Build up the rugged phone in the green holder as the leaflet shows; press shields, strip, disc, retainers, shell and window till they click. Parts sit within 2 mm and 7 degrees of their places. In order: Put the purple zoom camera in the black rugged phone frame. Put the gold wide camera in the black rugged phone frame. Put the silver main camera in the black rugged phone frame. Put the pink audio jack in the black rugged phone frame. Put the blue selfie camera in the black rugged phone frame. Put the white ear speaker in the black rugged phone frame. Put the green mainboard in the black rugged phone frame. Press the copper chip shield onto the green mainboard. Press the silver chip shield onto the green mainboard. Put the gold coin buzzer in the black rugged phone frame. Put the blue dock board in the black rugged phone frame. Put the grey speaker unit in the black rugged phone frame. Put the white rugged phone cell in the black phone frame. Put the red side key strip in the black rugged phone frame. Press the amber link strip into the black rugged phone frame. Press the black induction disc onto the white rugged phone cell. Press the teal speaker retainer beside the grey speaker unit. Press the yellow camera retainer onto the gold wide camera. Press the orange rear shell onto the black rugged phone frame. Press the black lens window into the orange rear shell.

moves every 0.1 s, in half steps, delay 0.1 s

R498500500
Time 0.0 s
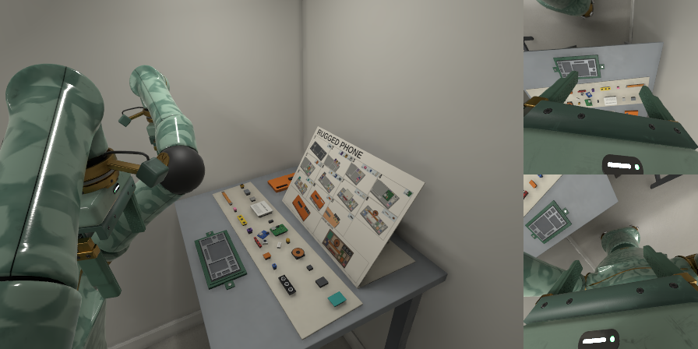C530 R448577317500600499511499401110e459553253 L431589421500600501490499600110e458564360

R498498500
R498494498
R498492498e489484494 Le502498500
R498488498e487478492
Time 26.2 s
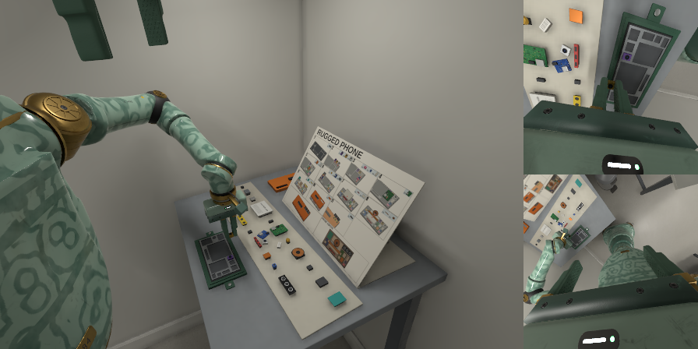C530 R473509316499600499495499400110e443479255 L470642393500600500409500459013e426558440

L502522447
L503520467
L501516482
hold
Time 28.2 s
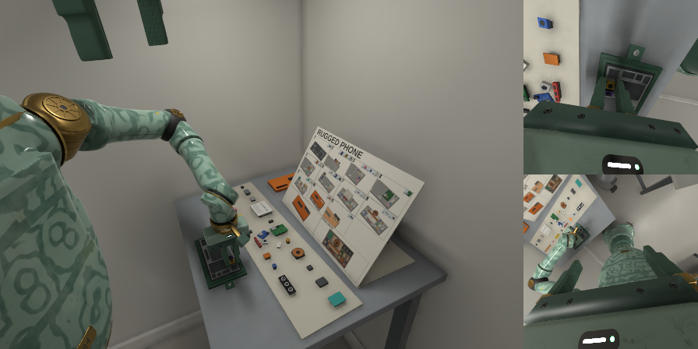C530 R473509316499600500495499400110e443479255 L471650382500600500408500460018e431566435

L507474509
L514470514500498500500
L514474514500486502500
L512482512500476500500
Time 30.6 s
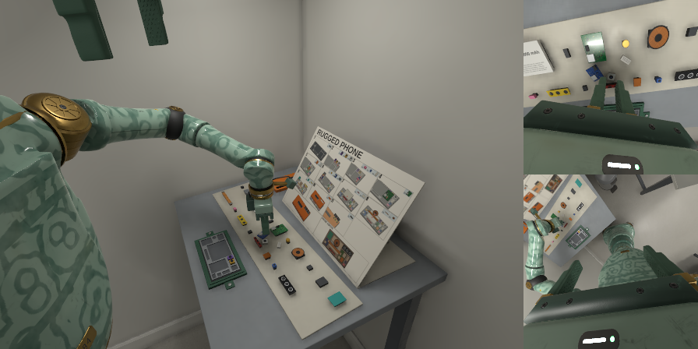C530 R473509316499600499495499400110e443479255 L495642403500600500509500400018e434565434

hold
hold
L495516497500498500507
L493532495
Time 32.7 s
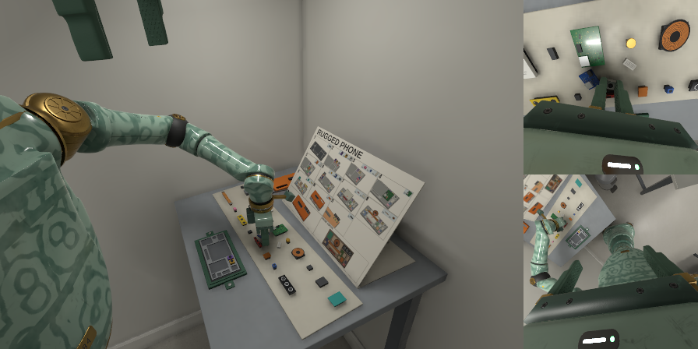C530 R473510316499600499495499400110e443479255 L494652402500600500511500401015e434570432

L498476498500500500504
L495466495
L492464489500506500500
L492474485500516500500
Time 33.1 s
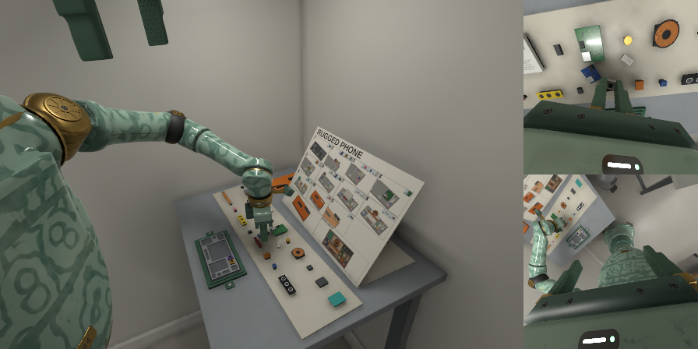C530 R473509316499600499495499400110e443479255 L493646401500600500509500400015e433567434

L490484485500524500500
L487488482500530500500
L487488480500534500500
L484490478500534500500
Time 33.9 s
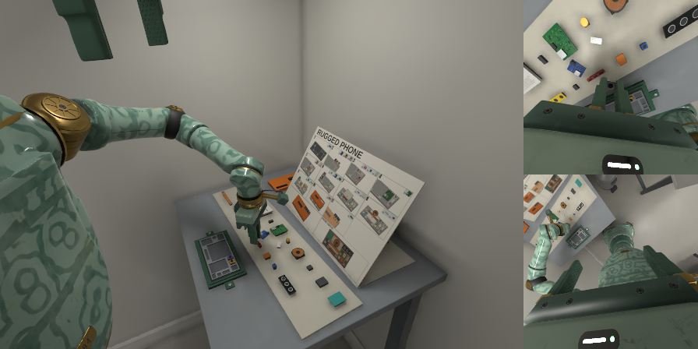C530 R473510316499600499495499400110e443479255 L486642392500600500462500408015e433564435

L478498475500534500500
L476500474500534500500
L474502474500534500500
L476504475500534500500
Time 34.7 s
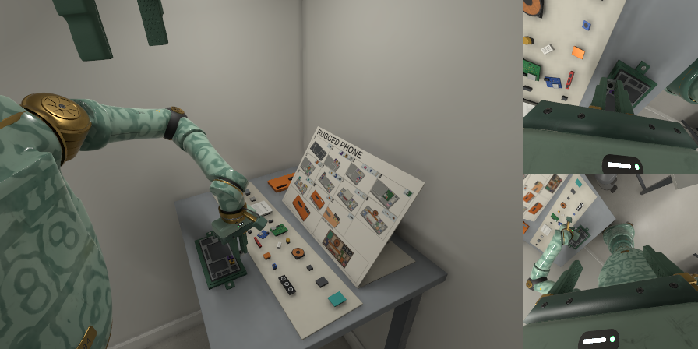C530 R473509316499600499495499400110e443479255 L476644381500600500420500439015e433566434

L481512483500530500500
L486512488500524500500
L491510491500520500500
L495506495500514500500
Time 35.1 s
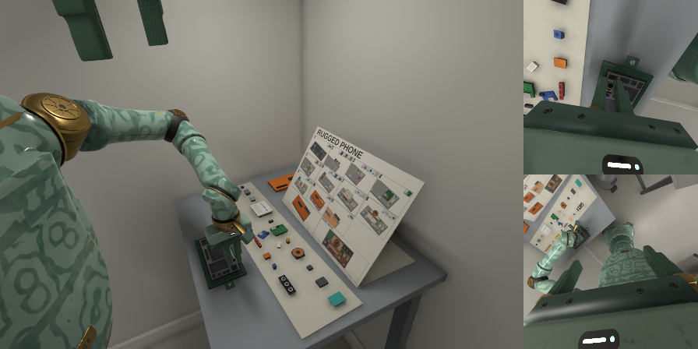C530 R473510316499600499495499400110e443479255 L473647378500600500410500457015e434567434

L498504498500508500500
hold
hold
hold
L500506500
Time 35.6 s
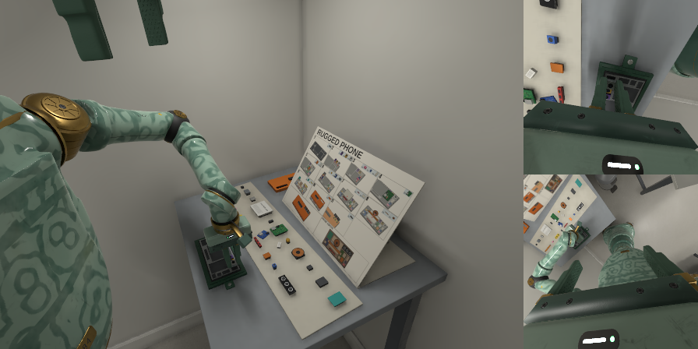C530 R473509316499600499495499400110e443479255 L472648378500600500408500460015e434567433

L500512498
L500514498
L502512500
L500510500
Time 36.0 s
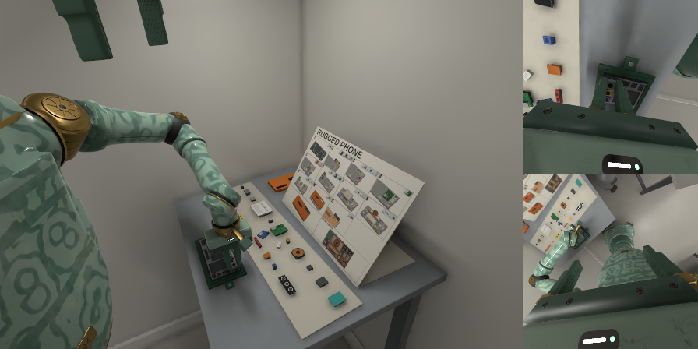C530 R473510316499600499495499400110e443479255 L473650377500600500408500460015e435569433

L498508500
hold
hold
hold
L500502500
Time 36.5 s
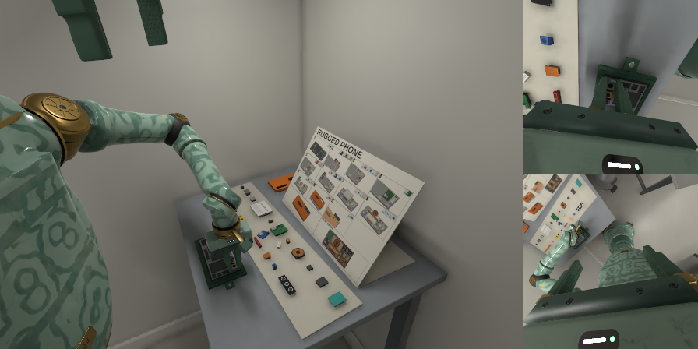C530 R472509316499600500495499400110e443479255 L472651377500600500408500460015e434569432

L500502500500500500510
L500502500500500500505
hold
hold
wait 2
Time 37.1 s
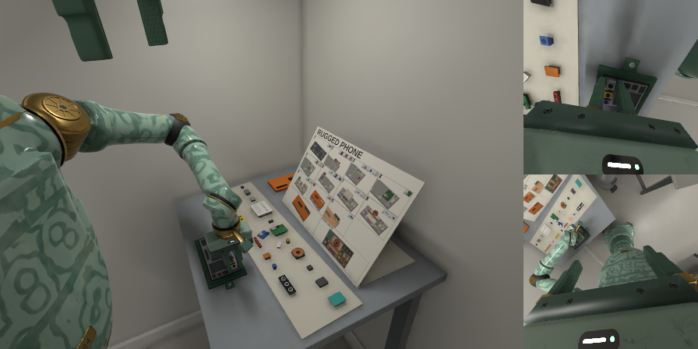C530 R473509316499600500495499400110e443479255 L472652377500600500408500460020e435569432

L500498500
L500490500
L500482502
L497476507500498500500
L494472511500494500500
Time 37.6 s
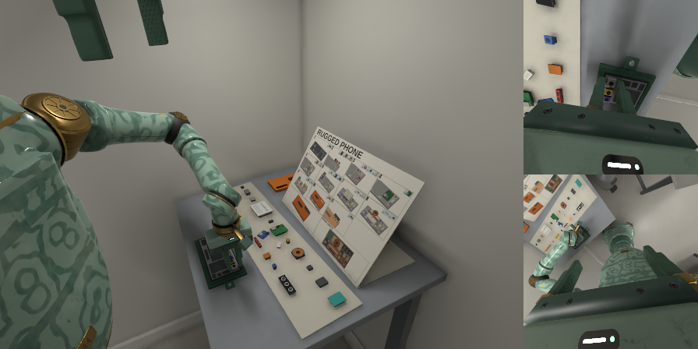C530 R473509316499600499495499400110e443479255 L472648378500600500409500459020e434567434

L494474515500484500500
L495478517500474500500
L492480526500468500500
L491480530500466500500
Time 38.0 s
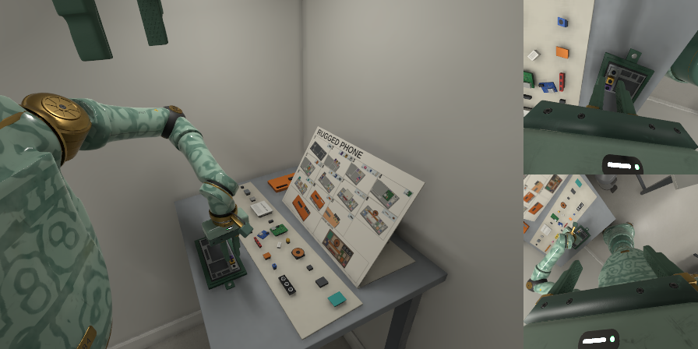C530 R473510316499600500495499400110e443479255 L471643382500600500417500444020e430563437

L490482536500466500500
L490484540500466502500
L491486544500464502500
L491488548500464500500
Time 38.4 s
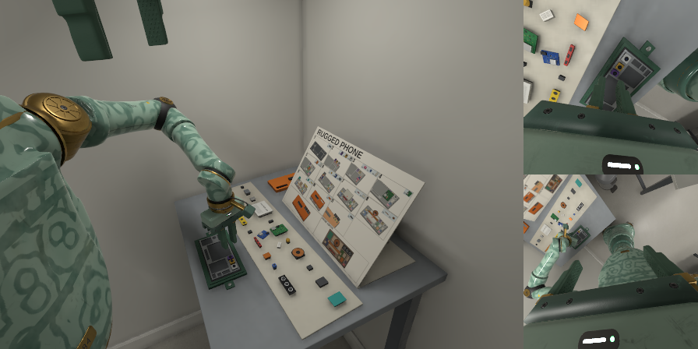C530 R473510316499600500495499400110e443479255 L469639391500600500436500424020e424557441

L492490550500466500500
L492492552500466500500
L492494554502466500500
L495494558502464500500
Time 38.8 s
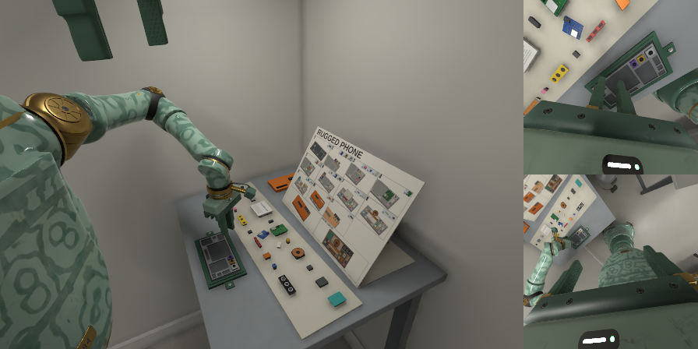C530 R473509316499600500495499400110e443479255 L467638403500600500458500409020e417550443

L495496558500464500500
L495498559500466502500
L497500559500466502500
L498500561500464500500
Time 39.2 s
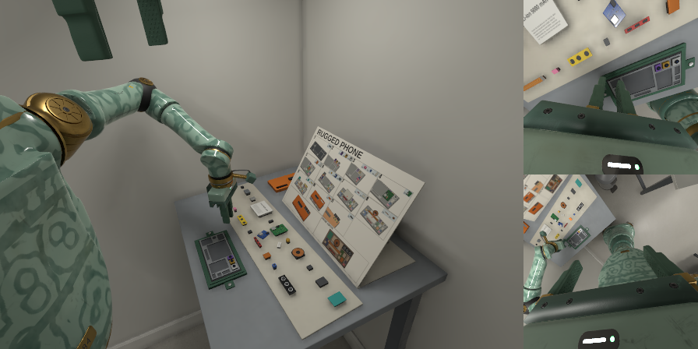C530 R473509316499600500495499400110e443479255 L466637416500600500484500401020e412544445

L498502561500466500500
L498502561500466500500
L499502559502466500500
L499504559502464500500
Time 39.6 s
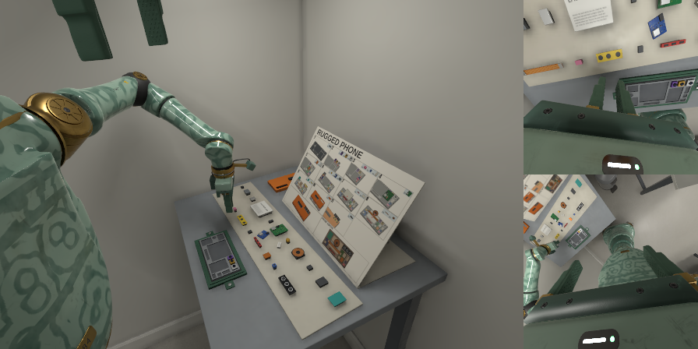C530 R473509316499600500495499400110e443479255 L466638430500600500511500401020e409541445

L501506557500464500500
L500506553500466500500
L500506540502472500500
L500506528502478500500
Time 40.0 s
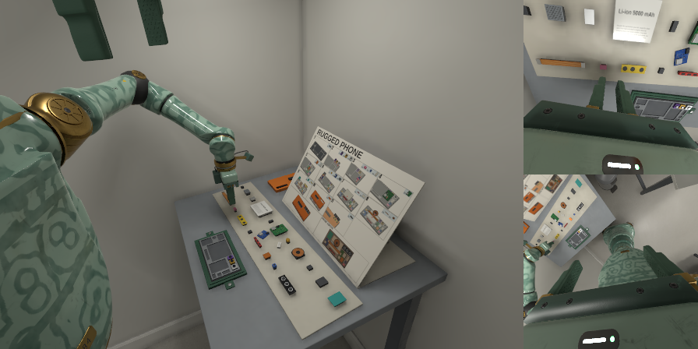C530 R473509316499600500495499400110e443479255 L466639441500600500536500407020e409540445

L501506516500482500500
L501504508500488500500
hold
hold
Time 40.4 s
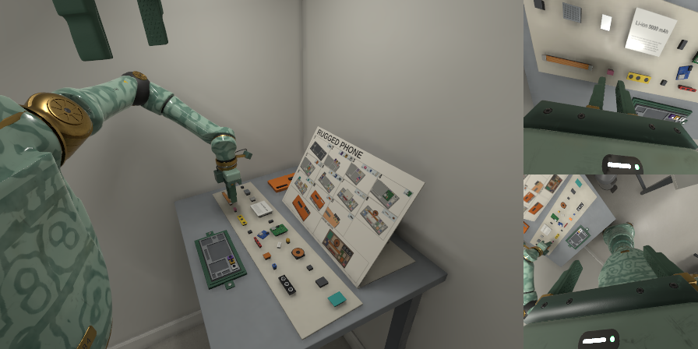C530 R473509316499600499495499400110e443479255 L467640444500600500545500411020e409541445

L498498498500500500500
hold
L500502500500500500503
L502516502
L503530504
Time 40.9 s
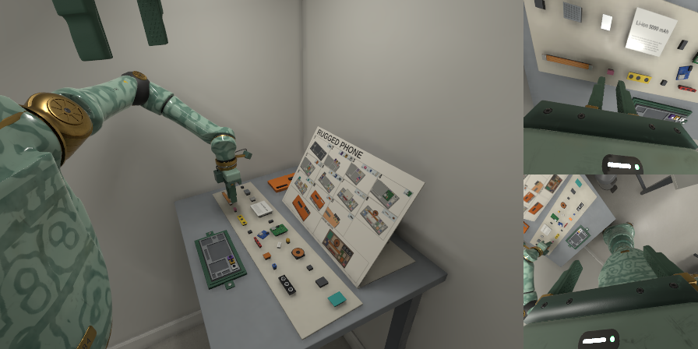C530 R473509316499600499495499400110e443479255 L467641444500600500545500411023e410542445

L501534504
L500530502
L498524500
L498518498
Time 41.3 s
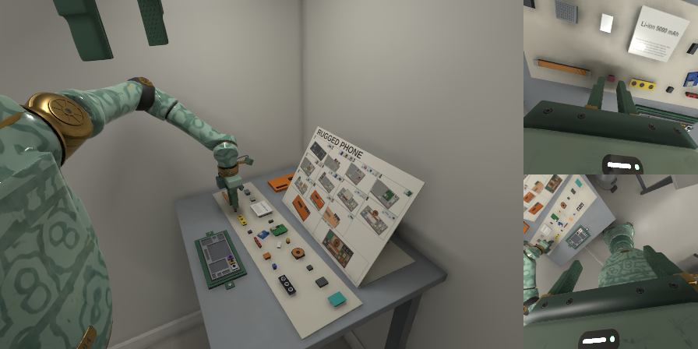C530 R473510316499600499495499400110e443479255 L467648445500600500545500411023e412546445

L500512498
L500508500
L500504500
hold
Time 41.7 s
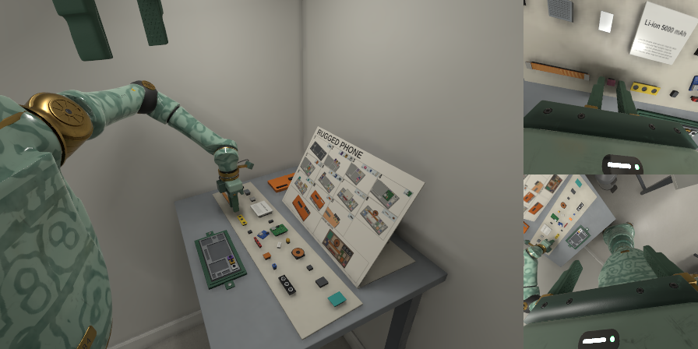C530 R473509316499600499495499400110e443479255 L467651444500600500545500411023e413547444

hold
L500498500500500500493
hold
hold
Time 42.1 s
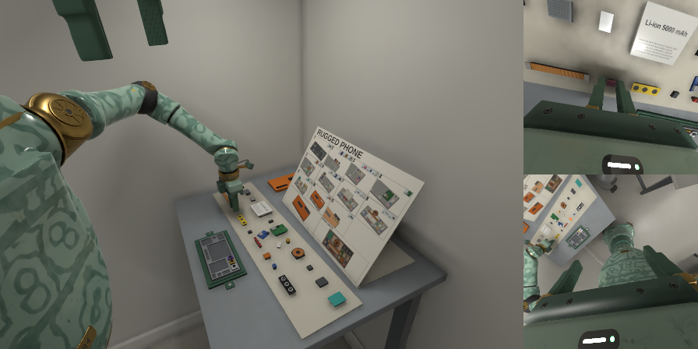C530 R473509316499600499495499400110e443479255 L467651444500600500545500411016e413547444

L500500500500500500494
hold
L500500498500500500495
hold
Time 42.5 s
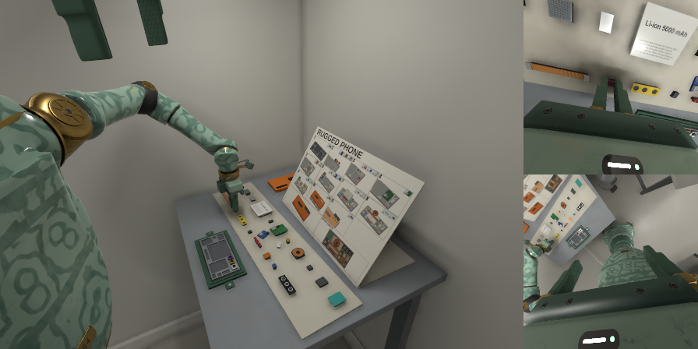C530 R473509316499600499495499400110e443479255 L467651444500600500545500411013e413547444

hold
L498498500
L498492500
L500484498
L500472490
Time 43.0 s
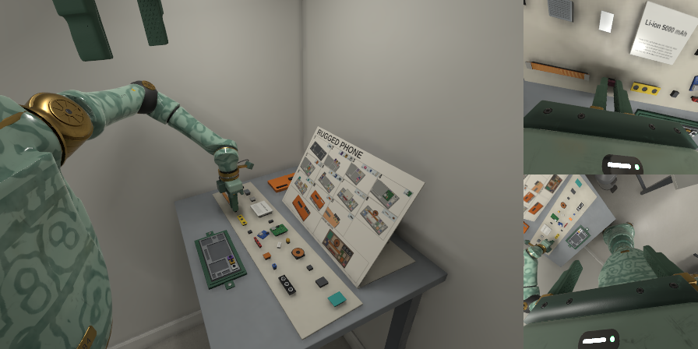C530 R473510316499600499495499400110e443479255 L467650444500600500545500411013e412546445

L496466476
L493470455
L494474434
L493480418500502500500
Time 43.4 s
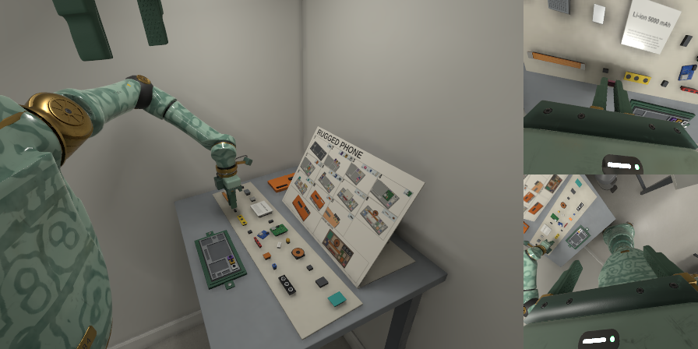C530 R473509316499600499495499400110e443479255 L466643437500600500545500411013e410543445

L491486408
L489492403500502500500
L490494400
L491496402498502500500
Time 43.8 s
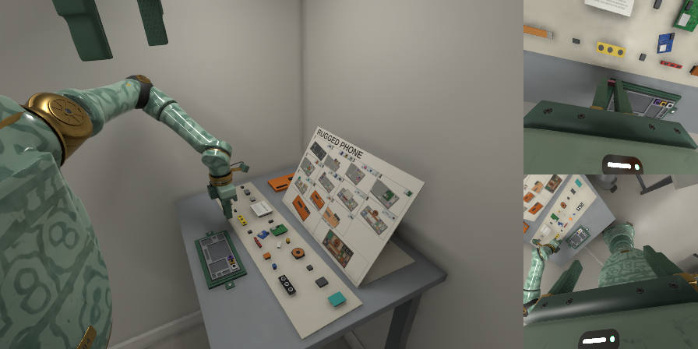C530 R473510316499600499495499400110e443479255 L464641416500600501544500410013e412546445

L489500403498502500500
L489504403500502500500e539542488
L489504403500502500500e548544482
L489506403500504500500e547552478
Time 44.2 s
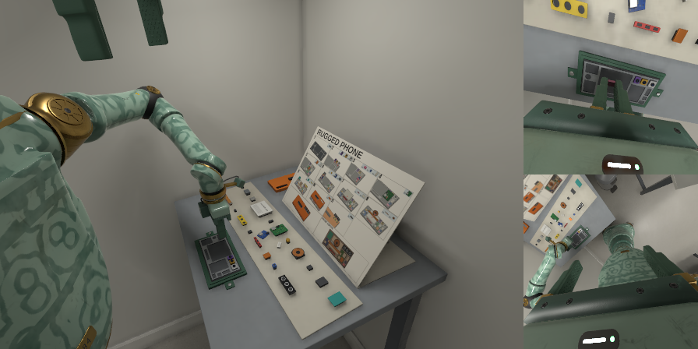C530 R473509316499600499495499400110e443479255 L462641395500600500542500409013e420555442

L487512407e546560472
L490516423e542554471
L491518441498502500500
L493520459
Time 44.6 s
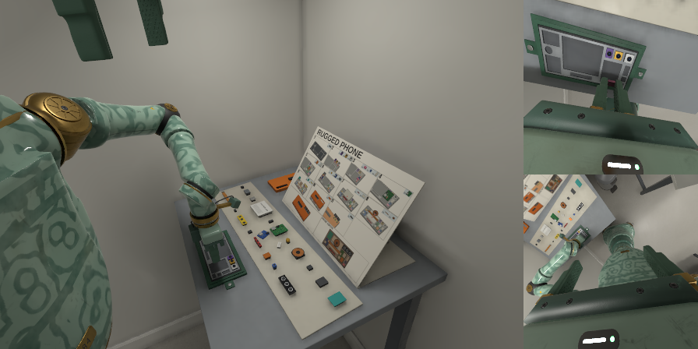C530 R473510316499600499495499400110e443479255 L460644376500600500541500409013e430566436

L496520476
L496512490
hold
hold
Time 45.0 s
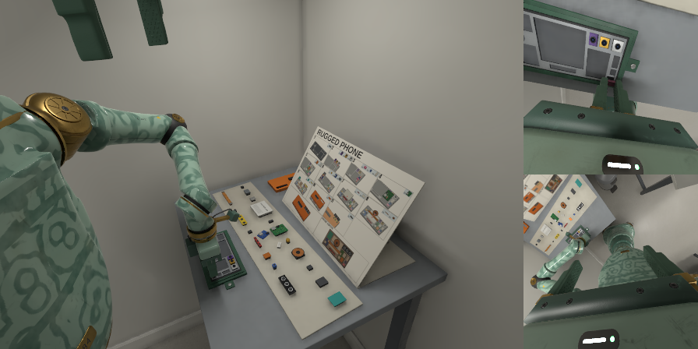C530 R473509316499600499495499400110e443479255 L459648371500600500540500408013e431570434

hold
L500506500
L500514502
L500516502
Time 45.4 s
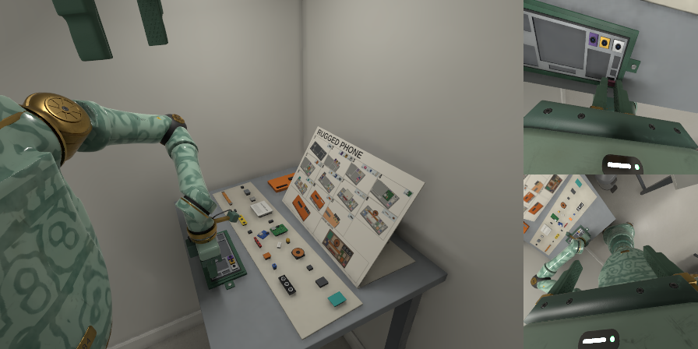C530 R473510316499600499495499400110e443479255 L459649372500600500540500408013e431570434

L498512500
L498510498
L500508498
hold
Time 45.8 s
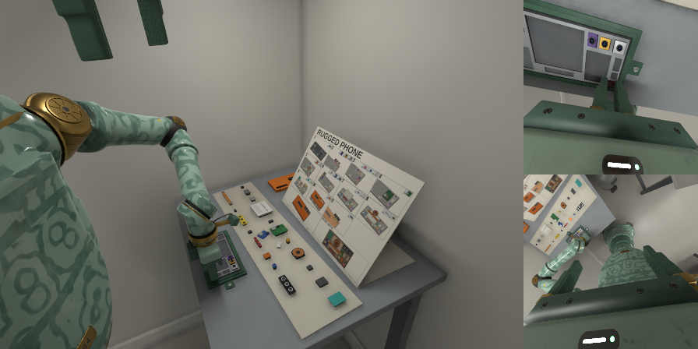C530 R473509316499600500495499400110e443479255 L459651372500600500540500409013e431571433

hold
hold
L500502500500500500510
L500500500500500500505
L500498500
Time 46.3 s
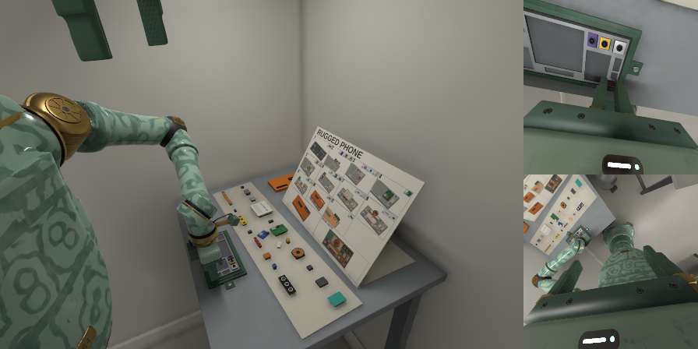C530 R473510316499600499495499400110e443479255 L459652372500600500540500409021e431571433

L500496500
L500490500
L502482500
L508472501
